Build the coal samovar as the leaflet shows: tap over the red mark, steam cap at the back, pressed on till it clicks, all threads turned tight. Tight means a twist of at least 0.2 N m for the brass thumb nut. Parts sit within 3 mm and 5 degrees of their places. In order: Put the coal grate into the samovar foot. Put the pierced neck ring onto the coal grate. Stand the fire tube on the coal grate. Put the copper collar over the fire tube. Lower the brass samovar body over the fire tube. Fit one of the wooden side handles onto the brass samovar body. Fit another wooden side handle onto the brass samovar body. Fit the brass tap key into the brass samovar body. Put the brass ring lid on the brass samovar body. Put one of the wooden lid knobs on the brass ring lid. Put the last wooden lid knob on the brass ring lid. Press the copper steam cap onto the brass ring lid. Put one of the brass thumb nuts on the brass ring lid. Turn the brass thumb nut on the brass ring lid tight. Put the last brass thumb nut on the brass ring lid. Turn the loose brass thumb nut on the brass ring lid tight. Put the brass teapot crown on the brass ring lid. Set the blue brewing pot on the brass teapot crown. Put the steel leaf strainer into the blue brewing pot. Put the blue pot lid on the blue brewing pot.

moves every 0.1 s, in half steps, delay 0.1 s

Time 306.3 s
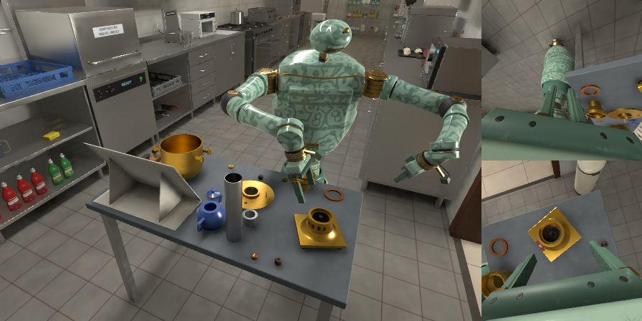C531 R551645440530594485455500411102e490591506 L656662481476586544413500452021e708603517

R383432498509494519500
R378436499509494519500
R376442499509494519500
R375446496509494519500
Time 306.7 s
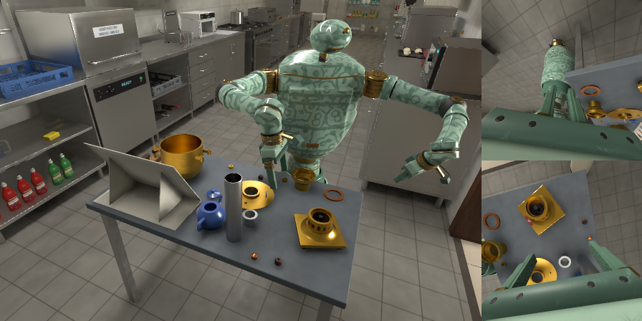C531 R526631439517598492459500409102e486583509 L656662481476586544413500452021e708603517

R375454496509494519500
R381468498509494519500
R405494500508494517500
R438516500505496514500
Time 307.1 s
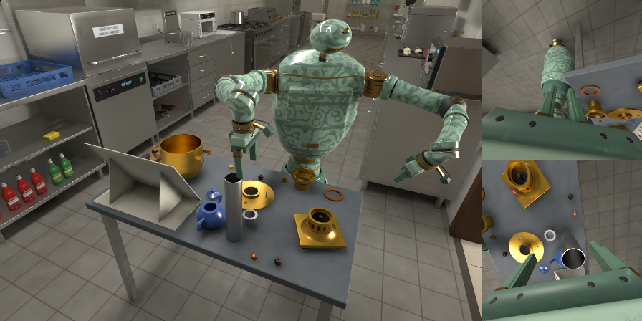C531 R503623438506600498463501407102e487580509 L656662481476586544413500452021e708603517

R469518500502498509500
hold
R498500501
Re499494504
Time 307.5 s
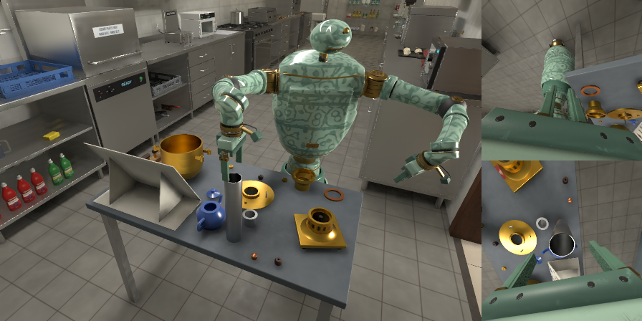C531 R494625437501600500465500406102e488581509 L656662481476586544413500452021e708603517

hold
hold
R502522501500500500482
R500546500
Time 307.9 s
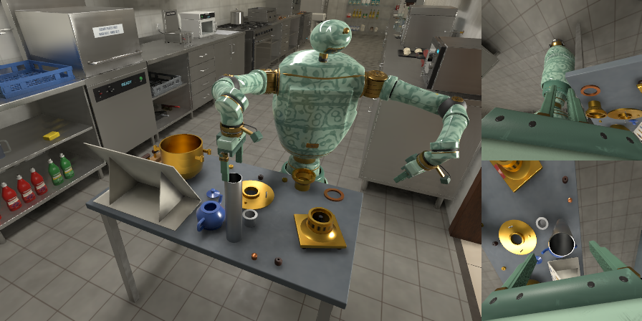C531 R494626437500600500465500406102e487581509 L656662481476586544413500452021e708603517

R500562500
R500562500
R500556500
R500544500
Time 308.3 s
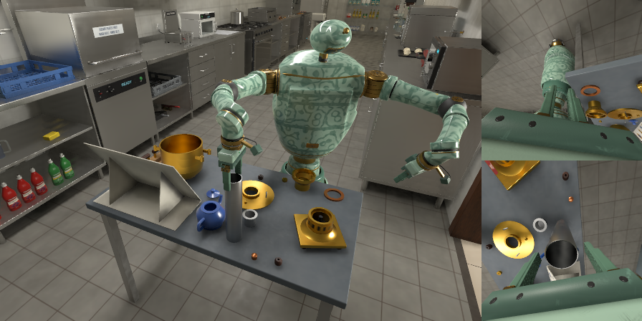C531 R494639437500600500465500406084e486588509 L656662481476586544413500452021e708603517

R500524500
hold
hold
hold
hold
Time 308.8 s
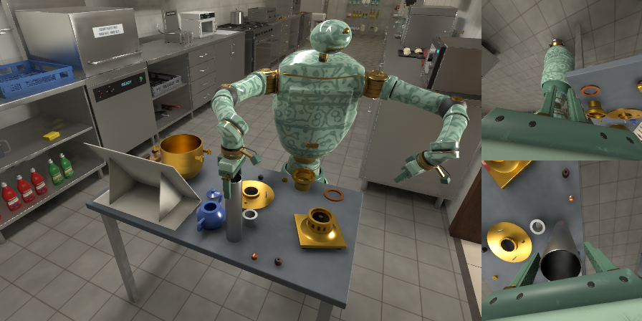C531 R494643437500600500465500406084e486589509 L656662481476586544413500452021e708603517

R499498502500500500460
R501498502500500500460
R501500502500500500460
R500500500500500500460
R500500500500500500490
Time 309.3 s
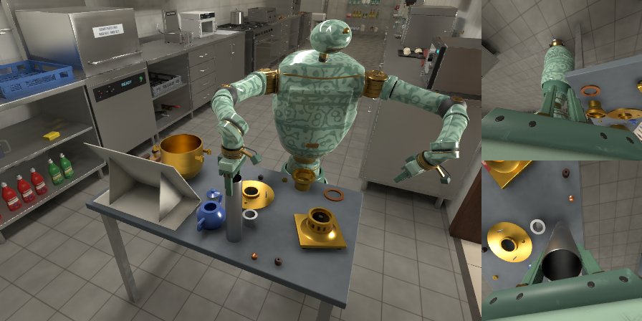C531 R495643437500600500465500406057e486589509 L656662481476586544413500452021e708603517

R500500500500500500490
R500488500498498499490
R502468501
R516444496500496500500
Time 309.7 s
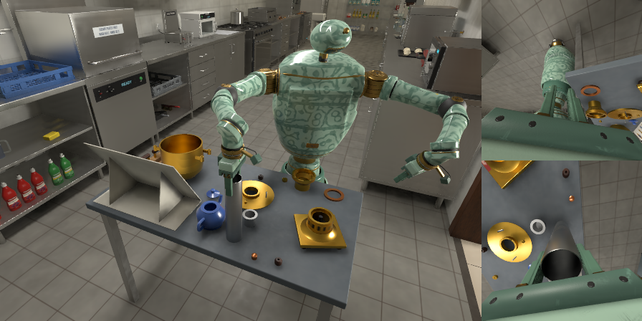C531 R494642437500600500465500406057e486588509 L656662481476586544413500452021e708603517

R538426487500494500500
R563424479498492501500
R583432476498490501500
R596442480498488499500e574462472
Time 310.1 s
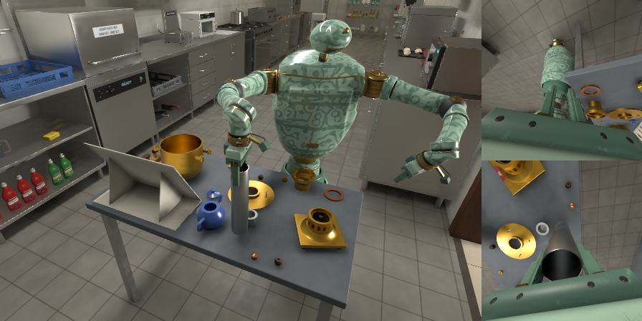C531 R504628434500600500470500405057e496581504 L656662481476586544413500452021e708603517

R605448486500488500500
R606454497498490501500
R608460506498490499500
R606464513498488499500
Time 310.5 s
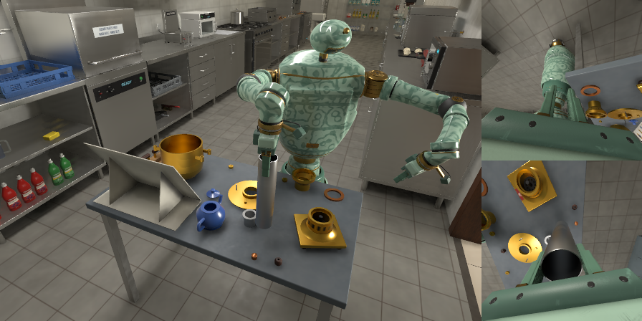C531 R527619431500600500478500402057e510575501 L656662481476586544413500452021e708603517

R607466524500488500500
R607472534500488500500
R604474544500488500500
R600480553501490498500
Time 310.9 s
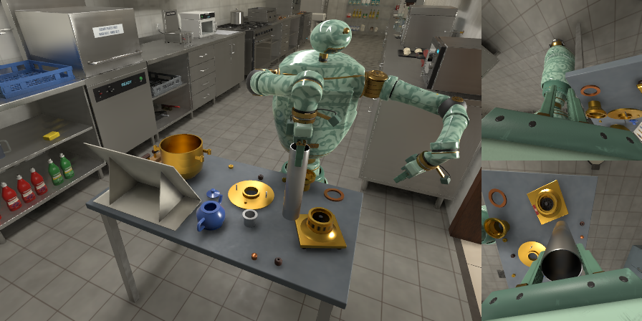C531 R550613437499600500487500401057e518571500 L656662481476586544413500452021e708603517

R595486562501490498500e511472507
R586494568500488500500
R575502569500490500500
R557514560501492498500
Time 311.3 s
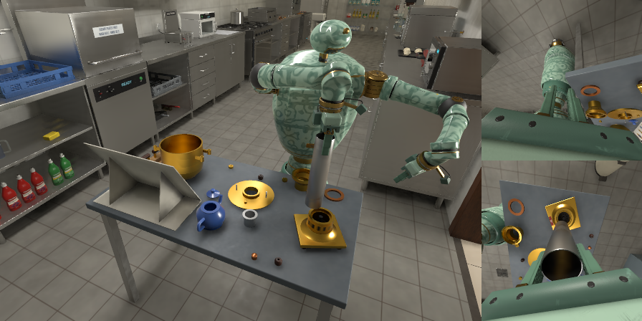C531 R569611450499600499495499400057e519567502 L656662481476586544413500452021e708603517

R534524544501494498500
R516524525500496500500
hold
R501500504
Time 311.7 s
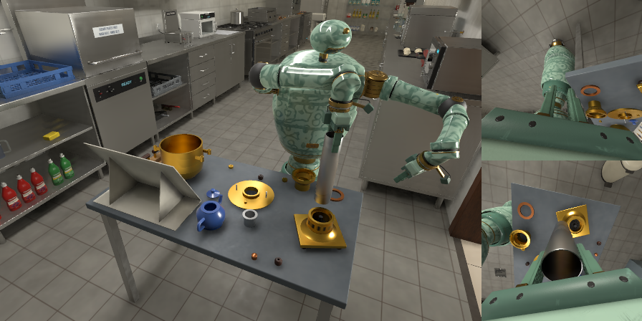C531 R576616458500600499499499400057e518568501 L656662481476586544413500452021e708603517

hold
hold
hold
R495500480
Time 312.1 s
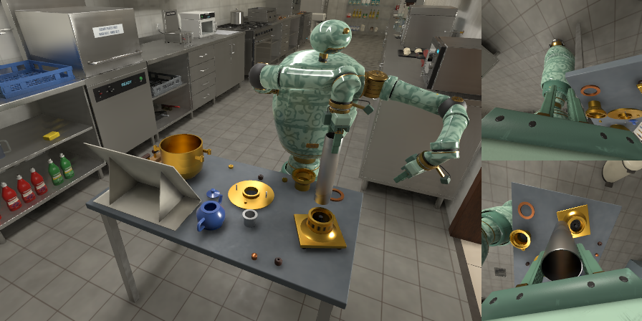C531 R576616458500600499499499400057e518568501 L656662481476586544413500452021e708603517

R490504458502500499500
R486508445
R484508442
R485506446
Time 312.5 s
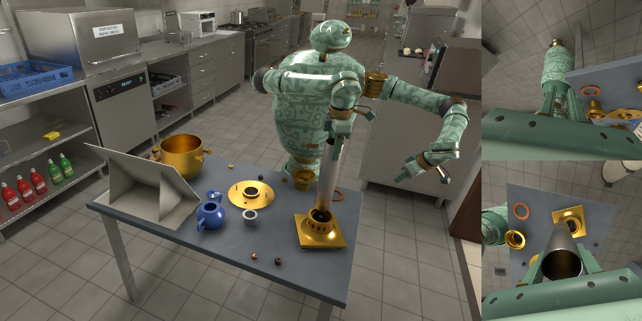C531 R574618447501600501499501400057e524572499 L656662481476586544413500452021e708603517

R489504456
R492506475
R498508493
hold
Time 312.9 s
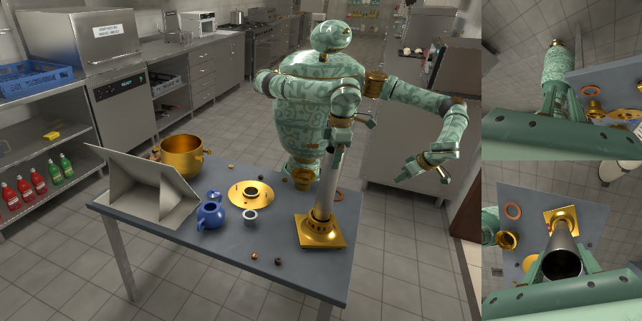C531 R572620441501600500499500400057e529575499 L656662481476586544413500452021e708603517

hold
R499496502
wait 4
R499494504
hold
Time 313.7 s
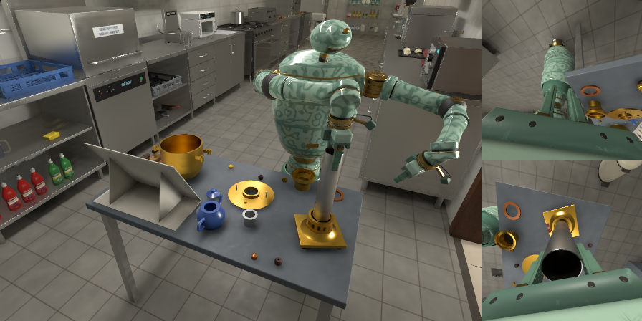C531 R572621441500600501499501400057e529575499 L656662481476586544413500452021e708603517

hold
hold
R499498502
R500500500
R500508500
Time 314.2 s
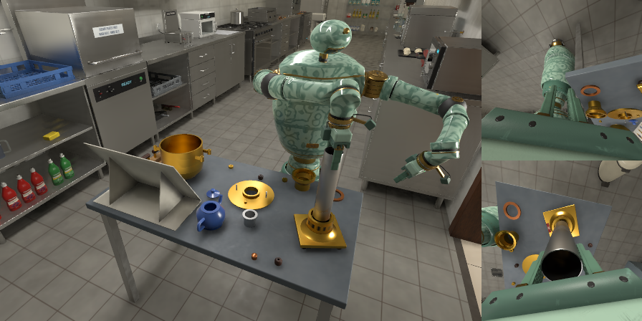C531 R572621441500600500499500400057e529576499 L656662481476586544413500452021e708603517

R499514502
R499510502
hold
hold
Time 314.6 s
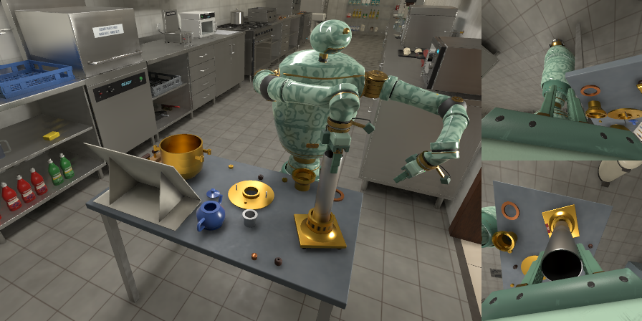C531 R572623441501600500499500400057e528577498 L656662481476586544413500452021e708603517

hold
R499514504
R499528504
R499530502
R499522502
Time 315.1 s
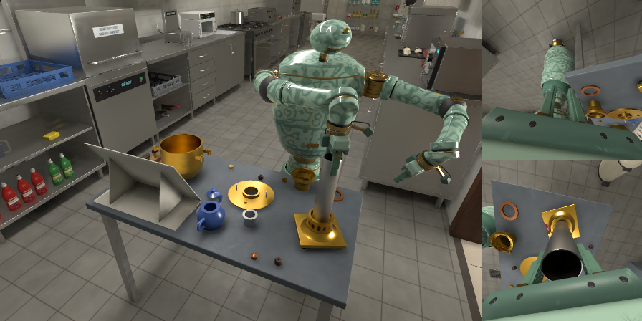C531 R572628441501600500499500400057e527580498 L656662481476586544413500452021e708603517

R501512504
hold
hold
hold
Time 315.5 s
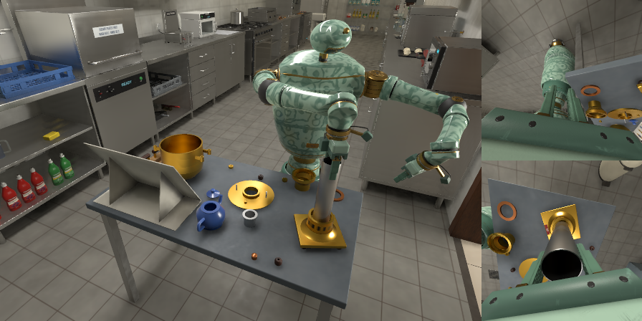C531 R572630441501600500499500400057e526580498 L656662481476586544413500452021e708603517

R499504502500498500515
hold
R499504502502500501500
hold
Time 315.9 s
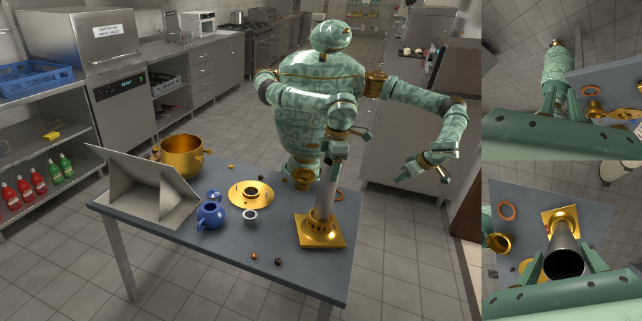C531 R572630441501600500500500400072e526581498 L656662481476586544413500452021e708603517

hold
hold
R500470500498500499530
R500438500
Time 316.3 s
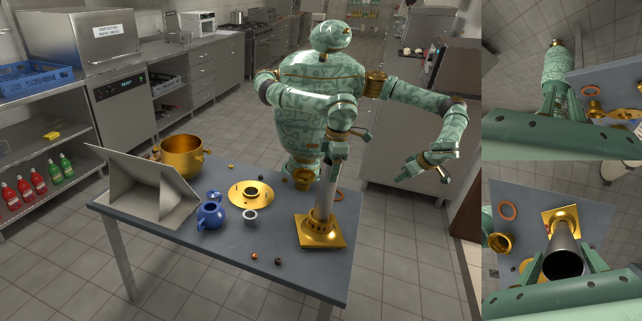C531 R572631441500600501499501400072e527581498 L656662481476586544413500452021e708603517

R501414504
R506408508
R521404522
R541408540
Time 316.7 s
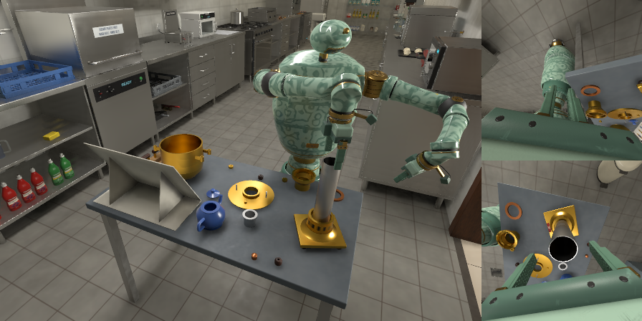C531 R573612442501600500499500400102e532570500 L656662481476586544413500452021e708603517

R566436563e524446521
R584472582e515462514
R588510591e506480508
R586536591
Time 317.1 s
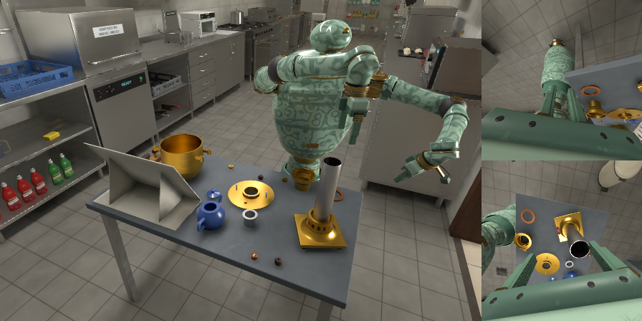C531 R588601457500600499499499400102e535562504 L656662481476586544413500452021e708603517

R580556589502504501500
R572568587503512505500
R556572577503534513500
R539570564505558520500e560504509
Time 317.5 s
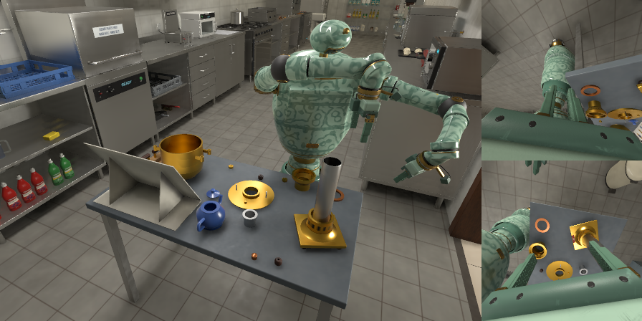C531 R604614475496600500492500400102e541562504 L656662481476586544413500452021e708603517

R529568555508570523500e558532501
R523570554512574524500e553554495
R519576553515574522500e544568491
R516580550517574521500e530584487
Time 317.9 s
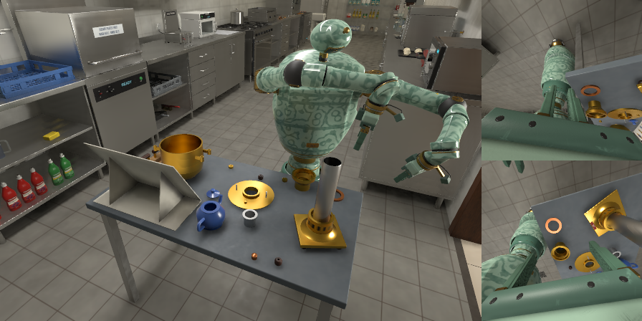C531 R610629487482597513443500418102e553572504 L656662481476586544413500452021e708603517

R511580546520574518500e512594485
R505582543523574514500e496600484
R501584537526574511500e479602484
R496584532527574507500e460592485
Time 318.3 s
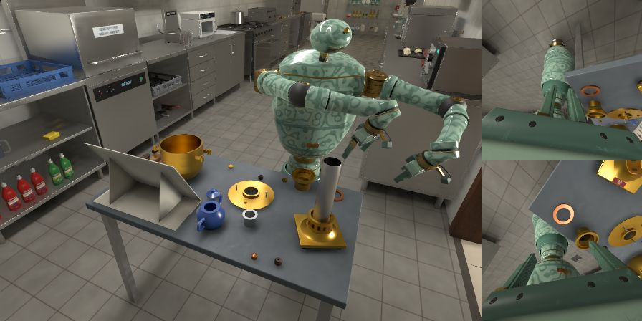C531 R612646497483591539408500460102e553593501 L656662481476586544413500452021e708603517

R493584527528572503500e442594491
R488582522527572501500e429596496
R484582514528572497500
R481580508527574493500
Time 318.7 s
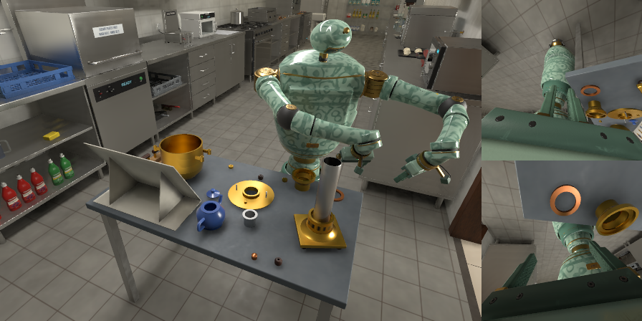C531 R610665502508580560401500514102e538613500 L656662481476586544413500451021e708603517

R479580501526574488500
R477576494522572485500
R480568491519566484500
R486558490514554485500
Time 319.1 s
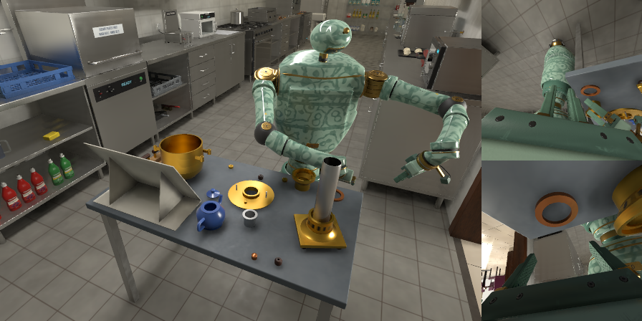C531 R606682502547566559422500563102e517630506 L656662481476586544413500452021e708603517

R493534494507532489500
R499510498501512496500
hold
hold
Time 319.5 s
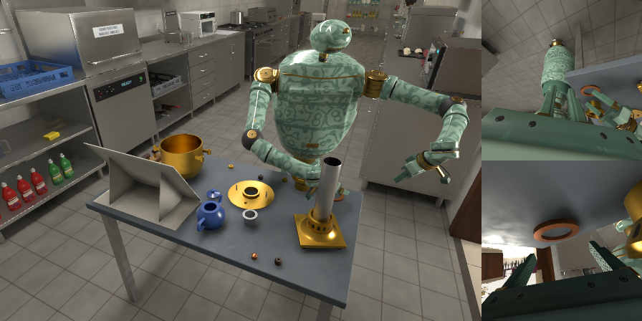C531 R605688501562560551436500577102e512635510 L656662481476586544413500452021e708603517

hold
hold
R500514500
R500530500
R502534501
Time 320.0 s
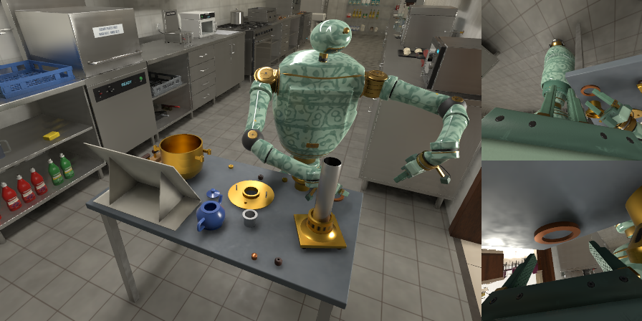C531 R605690501562560551436500577102e513635511 L656662481476586544413500452021e708603517

R502530501
R501518502
hold
hold
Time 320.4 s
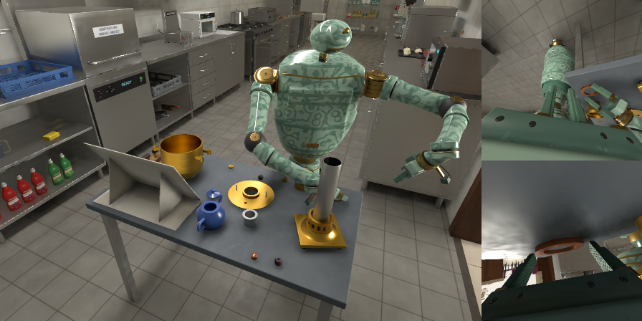C531 R605695501562560551436500577102e515638512 L656662481476586544413500452021e708603517

R498498499500500500460
R498498499500500500460
R500500500500500500460
R501500502500500500490
R502494501500500500490
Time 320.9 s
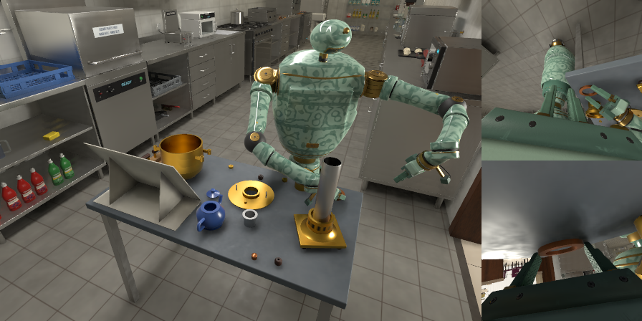C531 R605695501562560551436500577083e515638512 L656662481476586544413500452021e708603517

R500472500500504500490
R499442496500510500500
R494410484501520498500
R491386473501528498500
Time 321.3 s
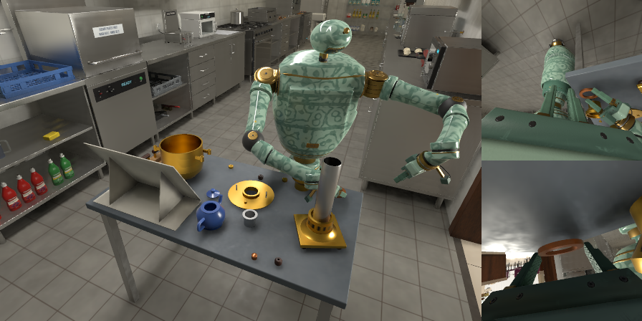C531 R605687500564561547441500580083e509633510 L656662481476586544413500452021e708603517

R484374465501534498500
R482374458501534498500
R479376453501534498500
R478376449500536500500
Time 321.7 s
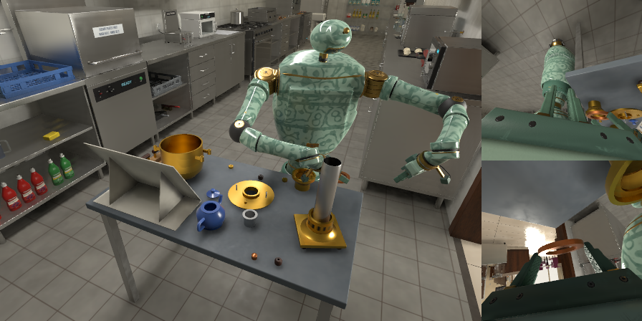C531 R602664493573560532460500591083e498623509 L656662481476586544413500452021e708603517

R475378446500536500500
R472380443501534498500
R467384438501534498500
R465386435500532500500
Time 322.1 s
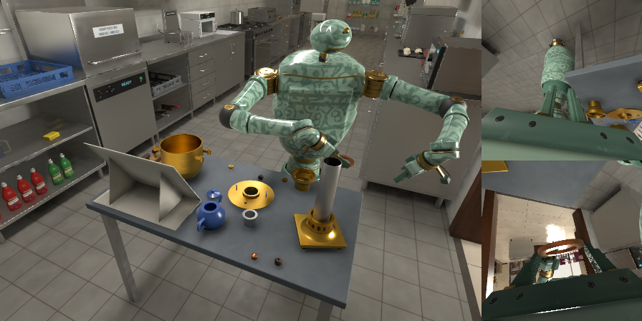C531 R596635479579560510488500599083e488603508 L656662481476586544413500452021e708603517

R462392432500520500500
R457396427
R453406419
R450420415
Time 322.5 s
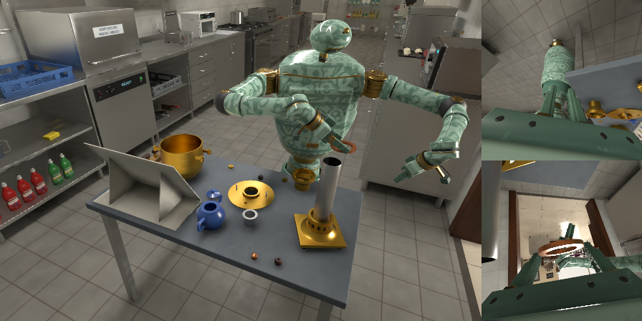C531 R587613463580560500500499600083e488591507 L656662481476586544413500452021e708603517

R447450410
R449484410
R462520432
R477540461498502499500
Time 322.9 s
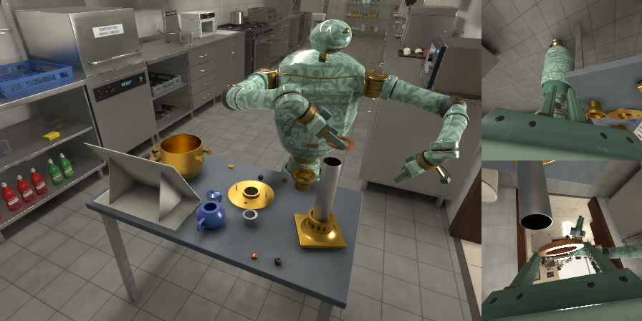C531 R577604447580560501500499600083e494588504 L656662481476586544413500452021e708603517

R489532485
R497512497
R500502500
hold
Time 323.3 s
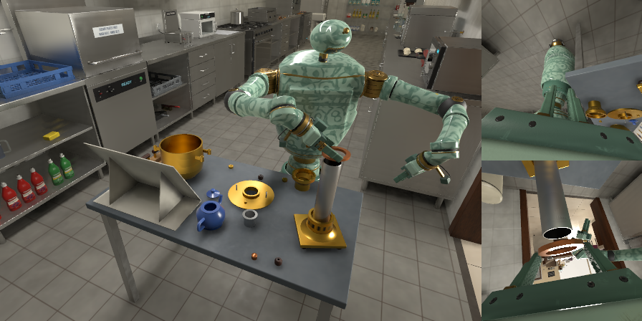C531 R574610441580560499501500600083e496591503 L656662481476586544413500452021e708603517

R499502502
R493516502502500501500
R489530501506500502500
R492532500
